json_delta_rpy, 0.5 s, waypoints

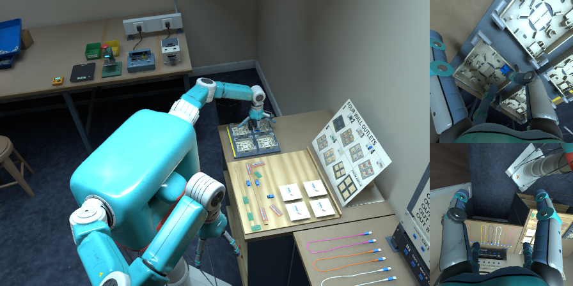R 382 -172 1314, 0 0 -100, 0 100 0, 126, tips 0 -73 123, 72 0 123, 0 72 123, -72 0 123. L 111 771 868, 1 0 -100, 59 -80 0, 23, tips 0 18 123, 99 0 106, 0 -18 123, -100 0 105. Base. Camera 682 -598 2170, -38 62 -69, 88 47 -7

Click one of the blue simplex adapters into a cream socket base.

{"right": {"position": {"x": -0.3, "y": -0.1, "z": 0.1}}, "left": {"position": {"x": -0.6, "y": -0.2, "z": -17.2}, "rotation": {"roll": 0.1, "pitch": 0.2, "yaw": 0.0}, "grip": 0.19, "thumb": {"thumb_x": 0.0, "thumb_y": 1.3, "thumb_z": 0.8}, "index": {"index_x": -0.8, "index_y": 0.0, "index_z": -0.2}, "middle": {"middle_x": 0.0, "middle_y": -0.1, "middle_z": 0.0}, "ring": {"ring_x": -0.7, "ring_y": 0.0, "ring_z": -0.7}}}
